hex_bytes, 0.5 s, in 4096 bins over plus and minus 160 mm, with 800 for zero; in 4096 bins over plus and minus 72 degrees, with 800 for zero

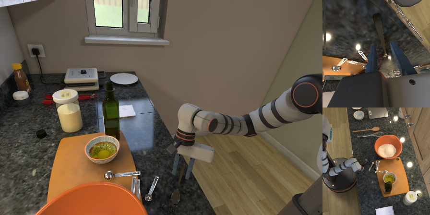R 106 498 377, -10 94 -33, 96 0 -29, 35. Camera 532, 6 54 84, 99 -11 0

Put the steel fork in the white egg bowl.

8208808867FD803825B50
